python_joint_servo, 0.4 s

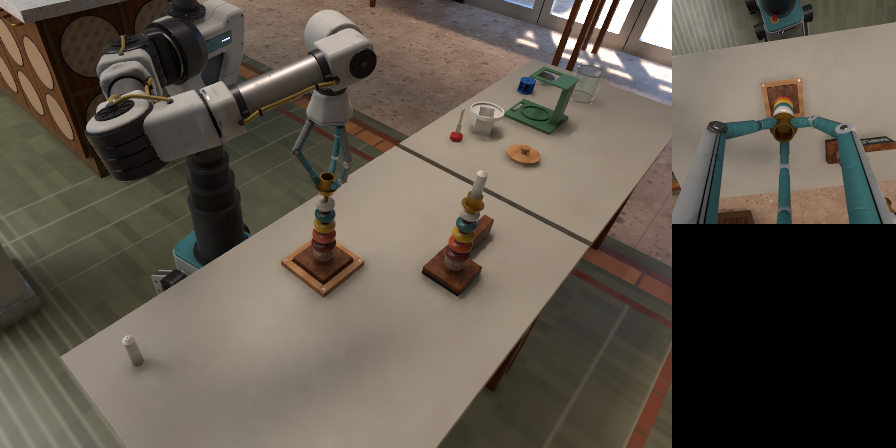R joints 108 43 -83 102 -79 103 -162, 496 -126 264, 0 0 -100, 74 67 0, 26, tips 0 -19 198, 16 9 199, -18 11 199. Torso joints 261. Base. Camera 912 -789 864, -37 63 -68, 84 54 5
arm.servo_j([1.887, 0.745, -1.445, 1.772, -1.377, 1.796, -2.822])
arm.gripper.move(0.026)
arm.move_thumb(0.000, -0.019, 0.198)
arm.move_index(0.016, 0.009, 0.199)
arm.move_middle(-0.018, 0.011, 0.199)
torso.move(0.261)
base.move(0.000, 0.000, 0.000)

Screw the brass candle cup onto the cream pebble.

arm.servo_j([1.878, 0.747, -1.448, 1.778, -1.385, 1.788, -2.821])
arm.gripper.move(0.011)
arm.move_thumb(0.000, -0.004, 0.194)
arm.move_index(-0.004, -0.002, 0.191)
arm.move_middle(0.003, -0.001, 0.191)
